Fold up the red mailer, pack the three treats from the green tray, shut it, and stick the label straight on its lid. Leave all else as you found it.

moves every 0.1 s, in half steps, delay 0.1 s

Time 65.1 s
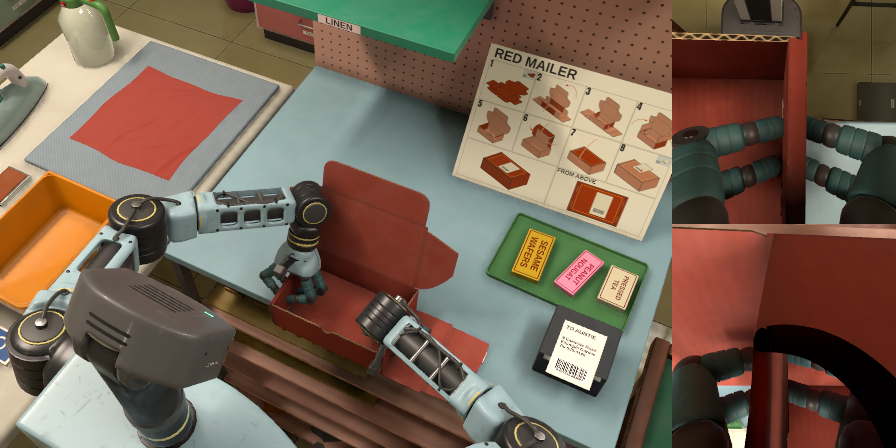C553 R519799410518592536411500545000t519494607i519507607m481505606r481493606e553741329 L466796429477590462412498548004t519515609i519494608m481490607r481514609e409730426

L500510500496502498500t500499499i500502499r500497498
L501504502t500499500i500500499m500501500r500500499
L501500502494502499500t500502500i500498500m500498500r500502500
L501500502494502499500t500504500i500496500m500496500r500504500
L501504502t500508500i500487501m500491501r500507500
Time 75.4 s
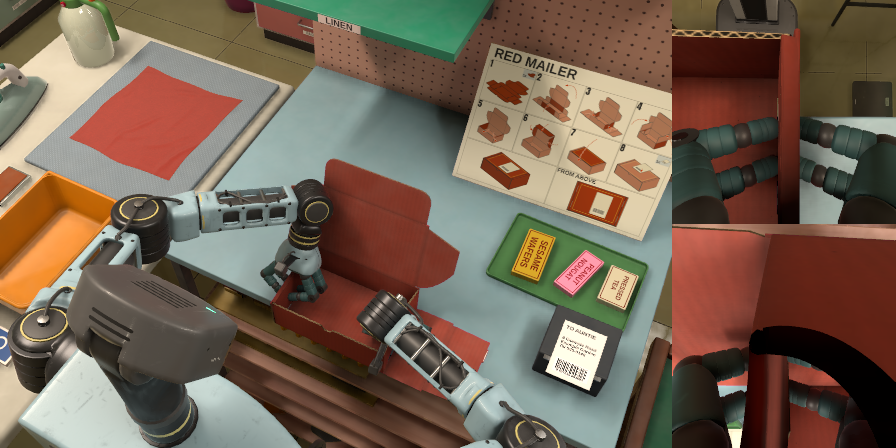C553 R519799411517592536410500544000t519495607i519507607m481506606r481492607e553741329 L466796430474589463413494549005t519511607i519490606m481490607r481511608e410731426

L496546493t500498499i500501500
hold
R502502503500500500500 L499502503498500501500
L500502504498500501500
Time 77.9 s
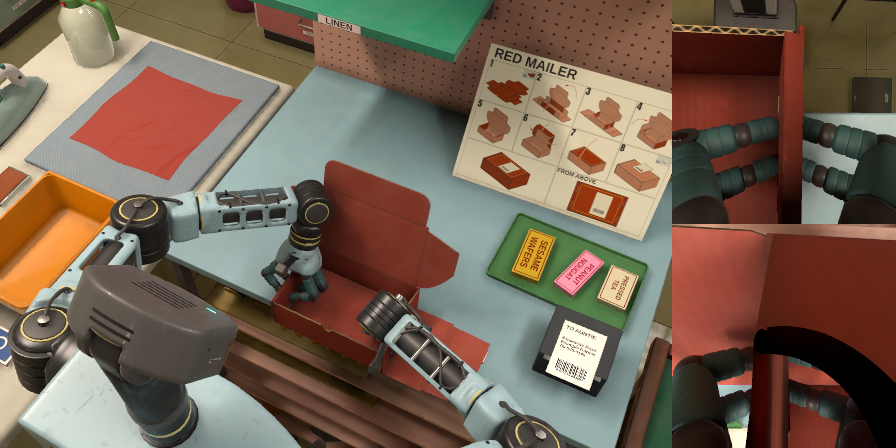C553 R519799411518592536410500544000t519494607i519507607m481506606r481492607e553741329 L466796431475591466413495549006t519512608i519490606m481490607r481511608e409731426

Rt500504498i500493496m500495497r500507497 L494500490489498505500t500499499m500501499
R496502498i500494497m500496498r500505498 Lr500499499
R496502498t500503498i500495497m500497498r500504498 Lt500499499i500499501
Ri500495497m500498498 L495504496497500502500
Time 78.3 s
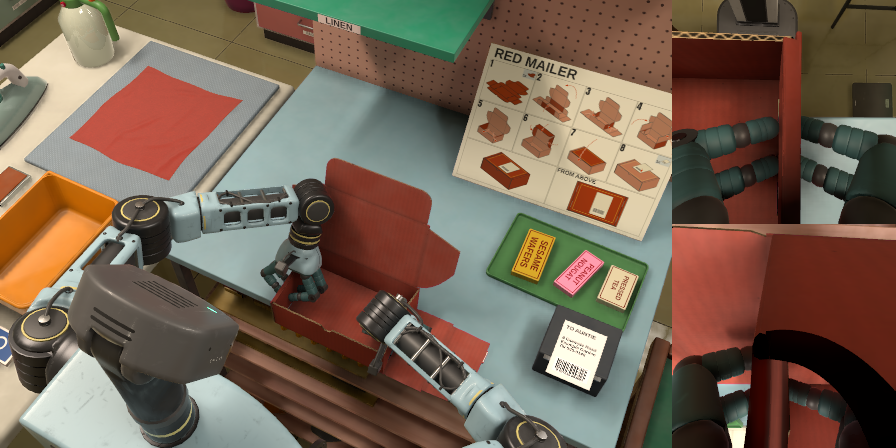C553 R519798411518591536410500544000t519494608i519508608m481506608r481492608e553741329 L466796430474589462413495549007t519513608i519489607m481489607r481512608e410731426

R497502499t500503499i500496498m500498499r500503499 L495504496i500499501m500501500
Rt500502499m500498499
Ri500497498m500498499r500502499
Li500499500
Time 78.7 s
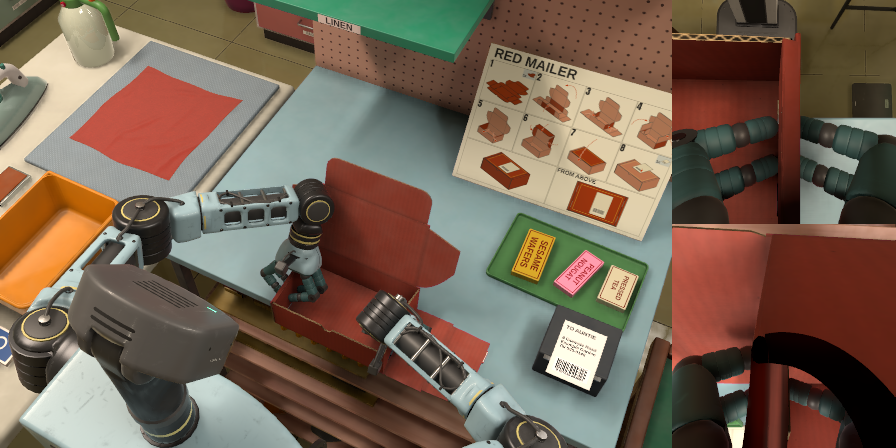C553 R519798411518591537410500544000t519493609i519508609m481507608r481492608e553741329 L466796430474589462413495549008t519512608i519488607m481489608r481512608e410731426

Ri500497498m500499499r500502499 Lm500501499
Lt500499500
R497500499
R497498499r500501500
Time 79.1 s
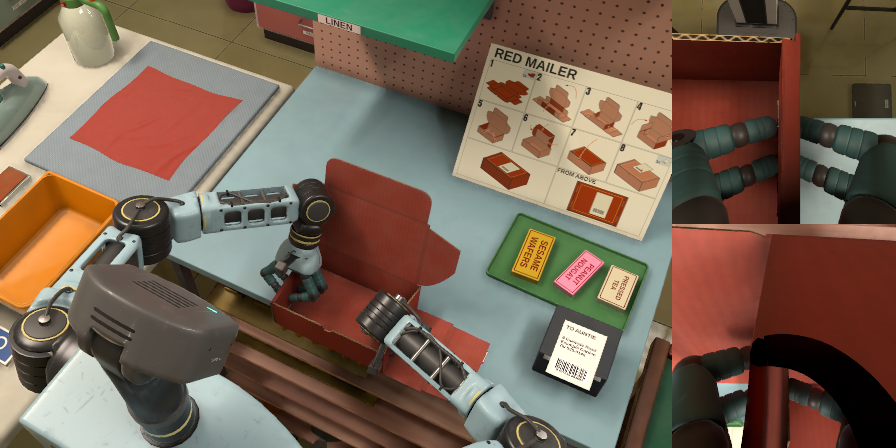C553 R518798411518591537410500544000t519493609i519508609m481508608r481491608e553741329 L466796430473589462413495549009t519512608i519487607m481489608r481512608e410731426

R497496499
hold
hold
hold
Ri500497498
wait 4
R497498499
hold
hold
R497504499
R497512499
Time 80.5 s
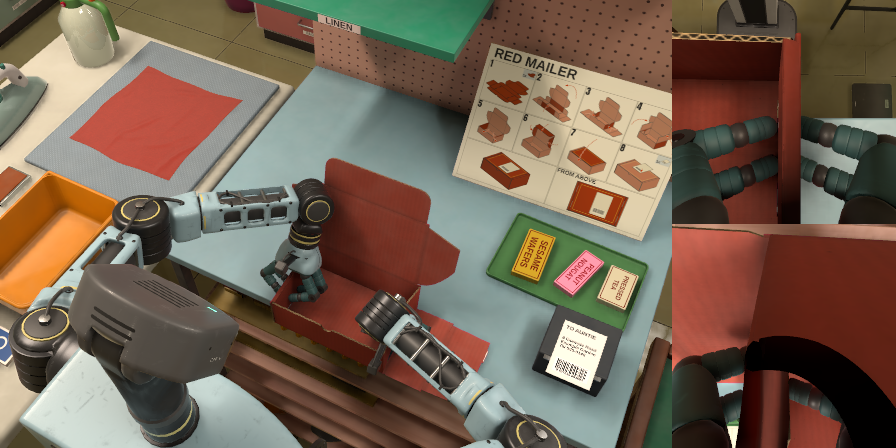C553 R518798411518591537410500544000t519493609i519508609m481508608r481491608e553741329 L466796430474589462413495549009t519512609i519487607m481489608r481512608e410731426

R497516499 L497506495
R499516498
hold
R499514498
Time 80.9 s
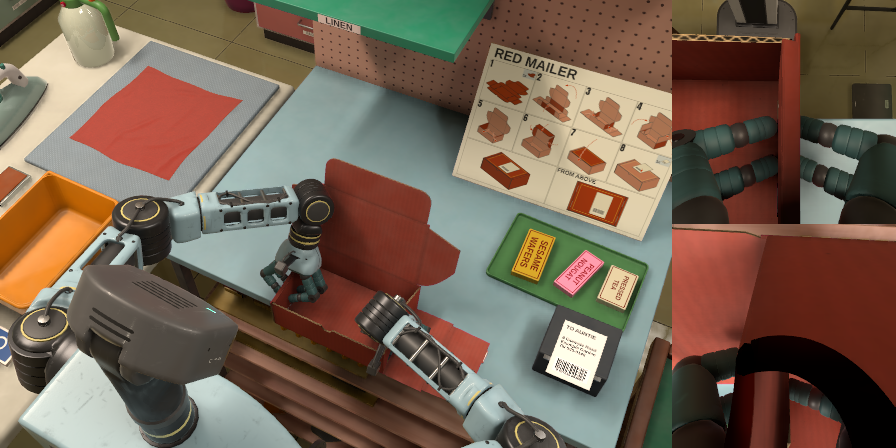C553 R518799411518591537410500544000t519494608i519508608m481507608r481491608e553741329 L466796430474589462413495549009t519512609i519487607m481489608r481512608e410731426

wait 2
Lm500501500r500499500
Lt500499500m500500501r500500501
Lt500501500m500499500r500501500
Lm500499500
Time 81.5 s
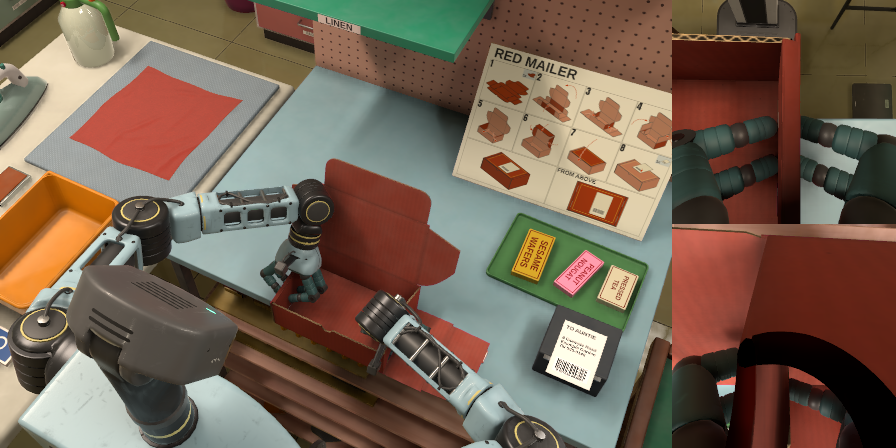C553 R518799411518591536410500544000t519494608i519508608m481507607r481491608e553741329 L466796430474589462413495549009t519513609i519487607m481488608r481512609e410731426

Lt500501500
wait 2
L496506498499500506500
L498504497500500507500
Ri500498500r500502499 L498504497501500509500
L499506498502500506500
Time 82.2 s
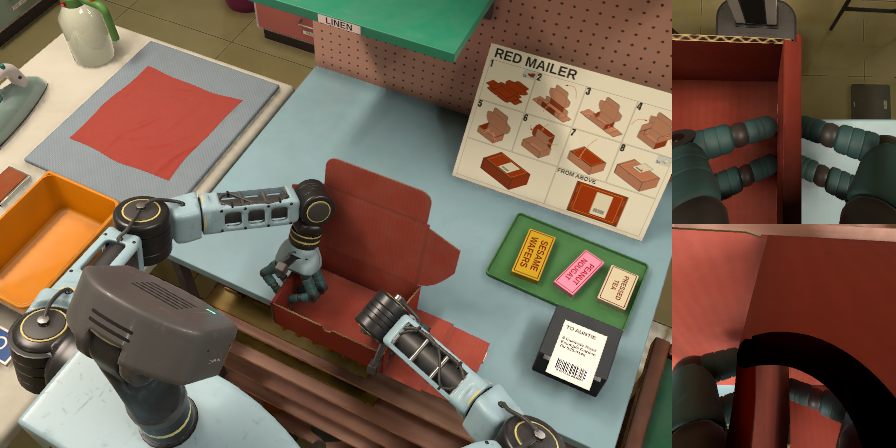C553 R518799411518591536410500544000t519494608i519508608m481507607r481491608e553741329 L466796430472588463413493549010t519514609i519487607m481488608r481513608e411731425

L499516498m500500499
L499526498
L498536497
L496542498498500504500
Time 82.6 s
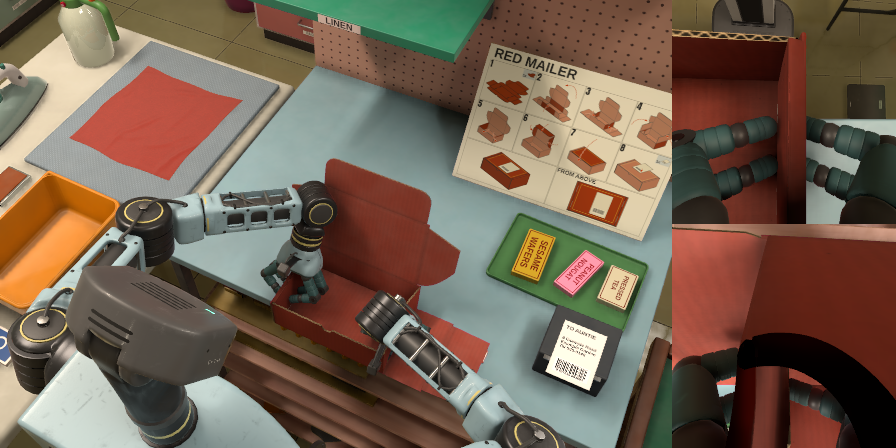C553 R518799411518591537410500544000t519494608i519508608m481508608r481492608e553741329 L466796430471589464413492549011t519514609i519487607m481488607r481513608e412732425

L494540499t500499499
L492532498
L490514499t500497498
L490500499t500498499i500499501m500498503r500499499
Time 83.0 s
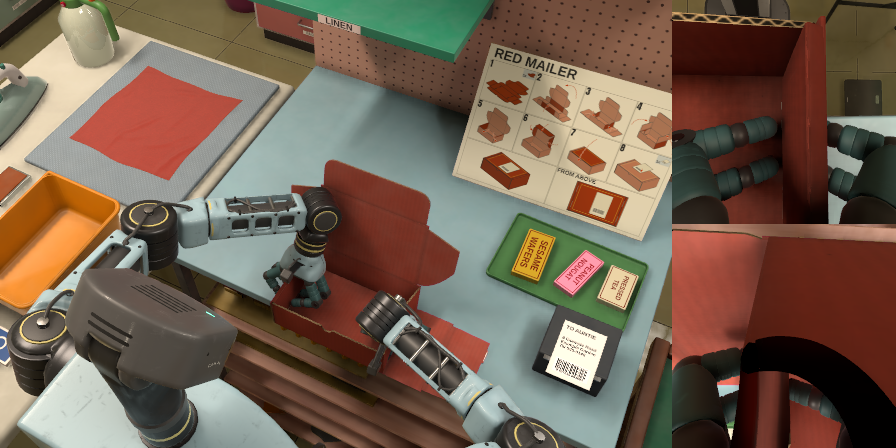C553 R518799411517591536410499544000t519494608i519508608m481508608r481492608e552741329 L467799430469590468414489551013t519517609i519487607m481488606r481516609e413732424

L490498499i500502500m500500502r500496498
Lt500496497i500504498m500503499r500494496
Lt500495497i500505497m500505498r500493496
Lm500503498
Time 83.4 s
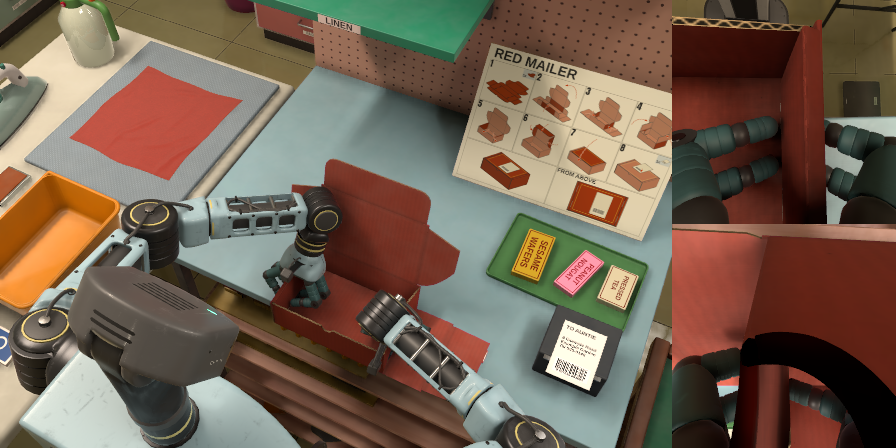C553 R518799411517592536410499544000t519494608i519508608m481508607r481492608e553741329 L466798430468589466415488551011t519516609i519489607m481489607r481515609e413732425

Li500502500m500501500r500494497
Lt500497498i500499501m500499501r500496497
L496502500494494499500t500499499i500499501r500498499
L499504498496496500500t500501500i500500499m500500499r500500499
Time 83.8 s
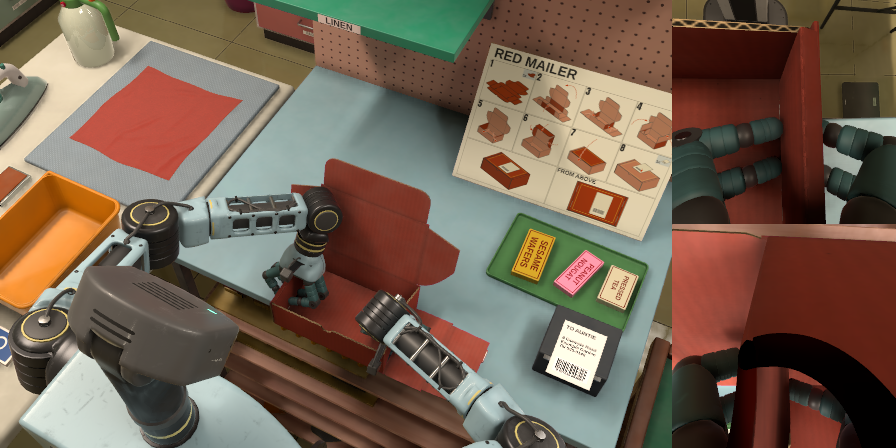C553 R518799411517592536410500544000t519494608i519508608m481508608r481492608e553741329 L466798429467588466415488551009t519516609i519491606m481491606r481515609e413732424

L501502497497498502500t500502500i500498500m500498500r500502500
L501498497t500504500i500496500m500496500r500504500
L501494497t500506500i500491501m500491501r500506500
L499488498i500491502m500491502r500506500
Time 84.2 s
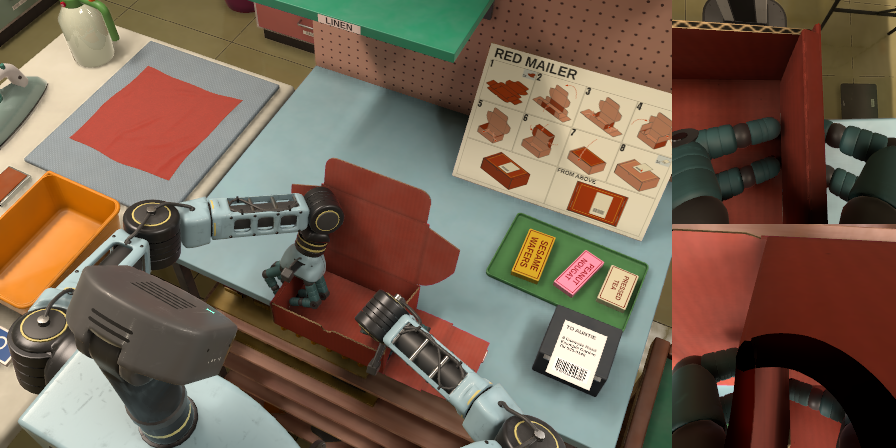C553 R518799411517592536410500544000t519494608i519508608m481508608r481492608e553741329 L466798429466588466415487551017t519520609i519487606m481487606r481519609e414732424

L500486500496498493500t500501499i500492502m500493502
L500486500489496483500t500499500i500495502m500495502r500503500e475496509
L501492502489494479500e468500509
L498500501489496483500t500499500r500499500e475500506
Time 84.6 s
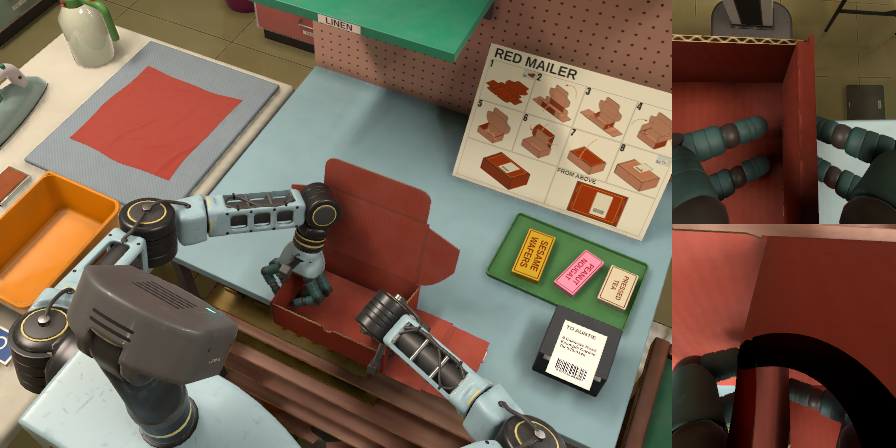C553 R518799411517592536410500544000t519494608i519508608m481508608r481492608e553741329 L467796429473588461413495550025t519522609i519480608m481480608r481524609e411732425

Lr500498500
hold
hold
Lr500499500
hold
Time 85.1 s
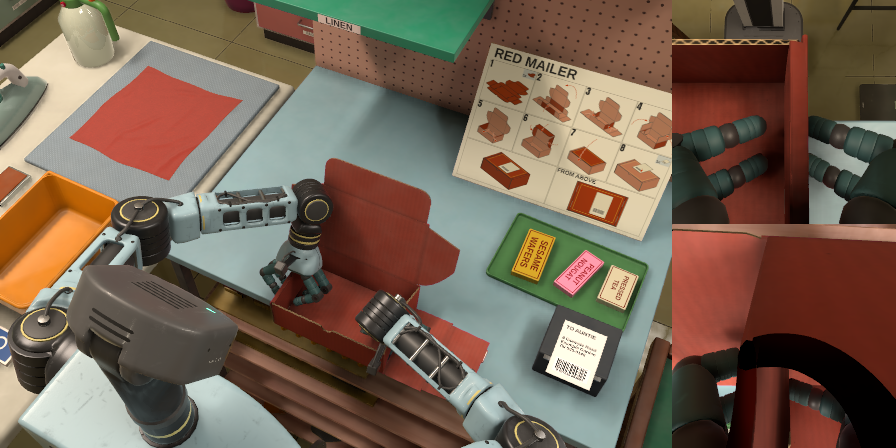C553 R518799411517592536410500544000t519494608i519508608m481508608r481492608e553741329 L467796429477588459413500549025t519521609i519480609m481479609r481521609e409731426

hold
L497502502500500500500
L495502503502500499500
hold
L495504503
L497514502
L497524502
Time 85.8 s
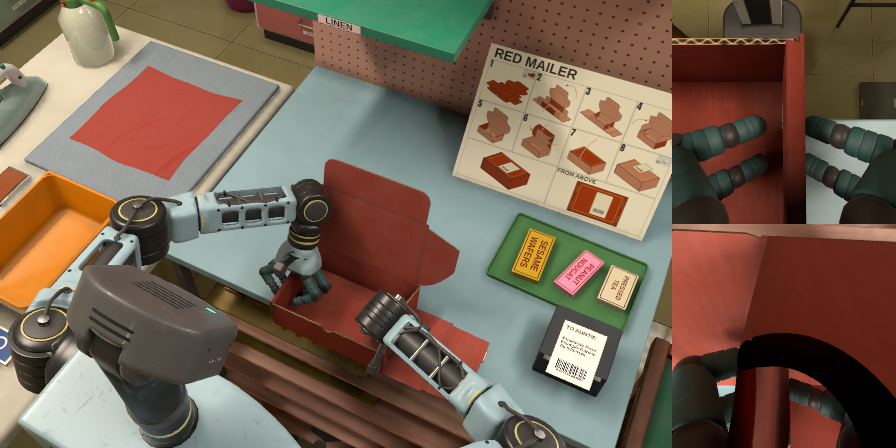C553 R518799411517592536410500544000t519494608i519508608m481508608r481492608e553741329 L467796429477589461413499550025t519521609i519480609m481479609r481521609e409731426

L497532502
L494538502
L493536500496498500500
L489528502
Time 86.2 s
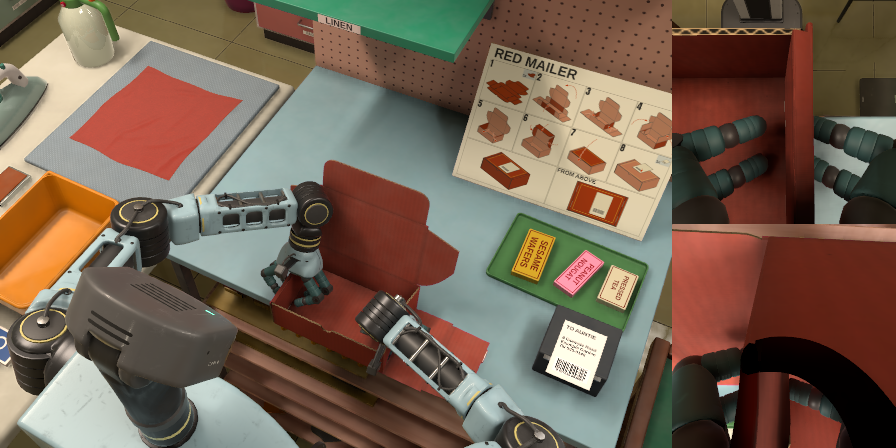C553 R518799411517591537410499544000t519494608i519509608m481508608r481492608e552741329 L468798429477590464414498551025t519521609i519480609m481479609r481521609e410732425

L488514503
L485502502m500499502
L487494501r500499499
L488488503
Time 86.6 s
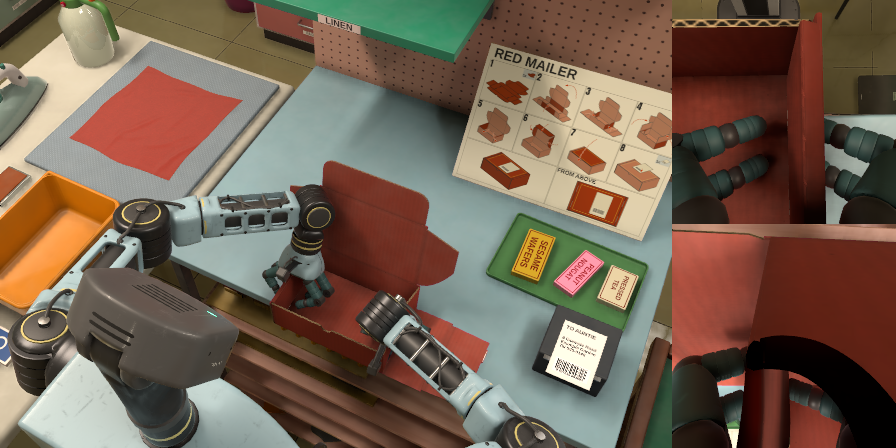C553 R518799411517592536410499544000t519494608i519509608m481508608r481492608e552741329 L468798429476590464414498551026t519521609i519479609m481479608r481522610e409732426

L490488504
Lr500499499
L496496500r500499500
hold
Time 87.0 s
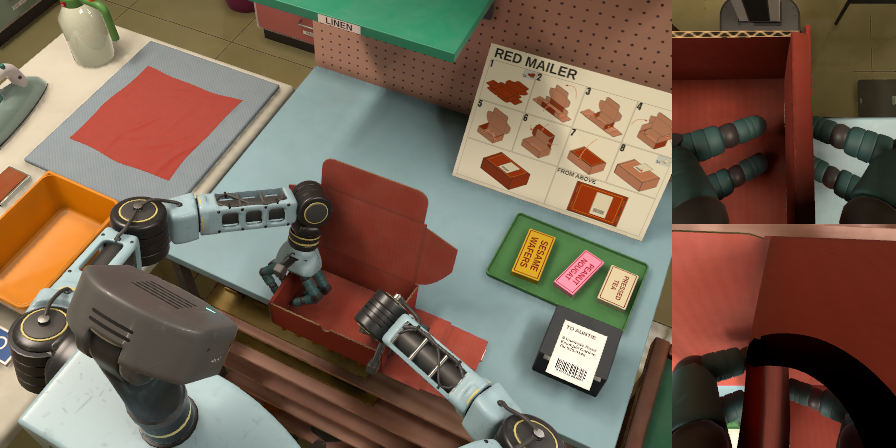C553 R518799411518592536410500544000t519494608i519509608m481508607r481492608e552741329 L466796430477589462414499550025t519521609i519479609m481479610r481521609e409732426

hold
hold
L497498502r500501500
L497496502
L495494503
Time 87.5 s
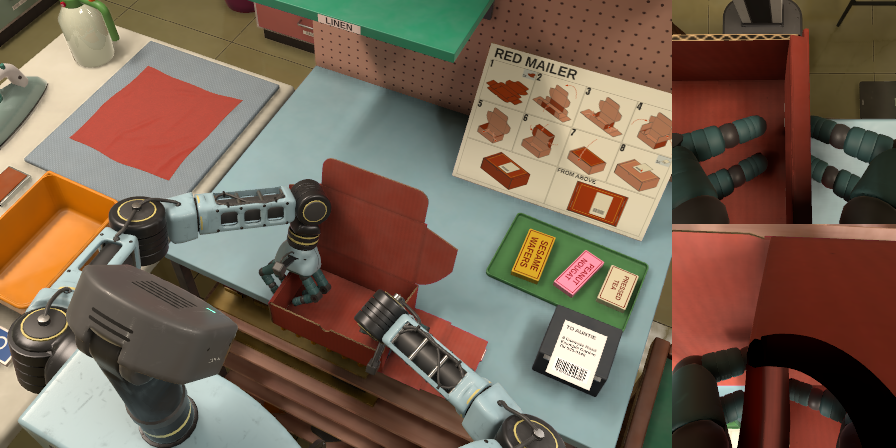C553 R518799411518592536410500544000t519494608i519509608m481508607r481492608e552741329 L466796430477589461413500550025t519521609i519479609m481479610r481521609e408732426

L494496502
L494498502
L494502502
hold
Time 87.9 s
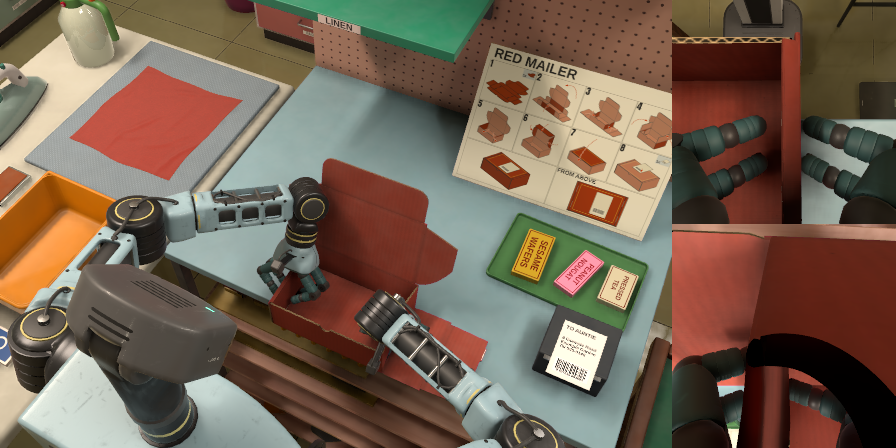C553 R518799411518592536410500544000t519494608i519509608m481508607r481492608e552741329 L465795430478589460413500549025t519521609i519479609m481479610r481521609e407732426

L498504501
L500514500
L500524500
L499532498
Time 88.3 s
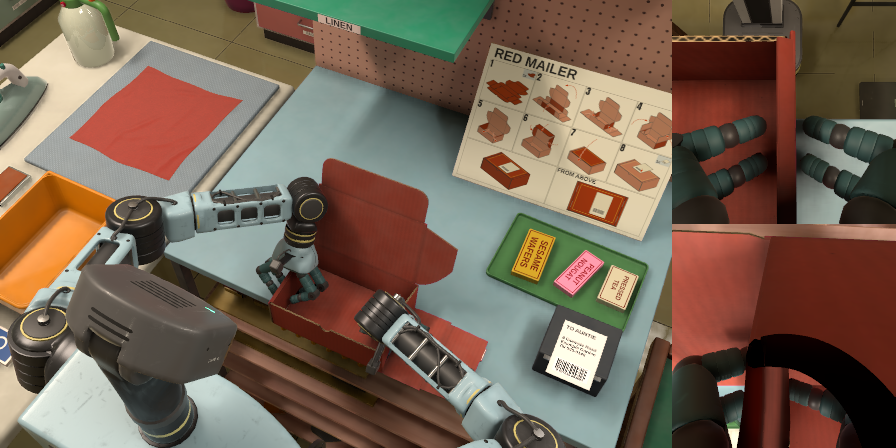C553 R518799411518592536410500544000t519494608i519509608m481508607r481492608e552741329 L465796430478589461413500549025t519521609i519479609m481479610r481521609e407732426

L496538498
L496538498
hold
L494524494
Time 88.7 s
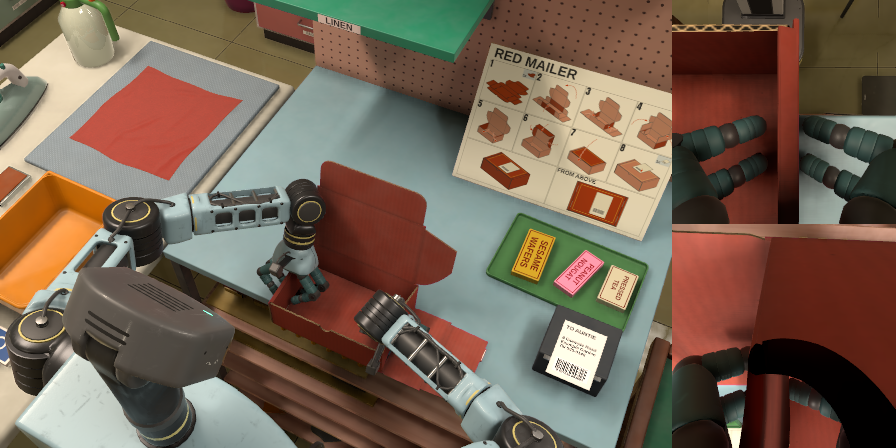C553 R518799411518591536410500544000t519494608i519509608m481508608r481492608e552741330 L466797431481592465413501549025t519521609i519479609m481479610r481521609e406732426

L494512494
L494502494
L494496494
L496496493
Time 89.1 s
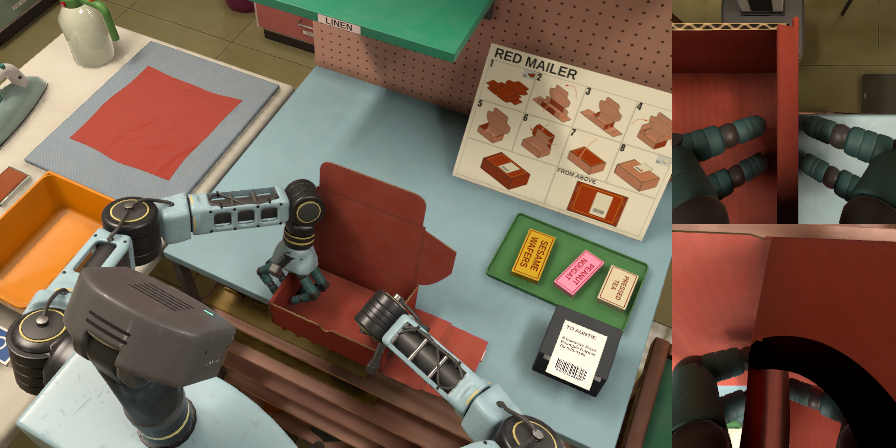C553 R518799411518592536410500544000t519494608i519509608m481508608r481492608e552741329 L466797431480591464413501549025t519521609i519479609m481479610r481521609e406732426

L497498495
hold
hold
hold
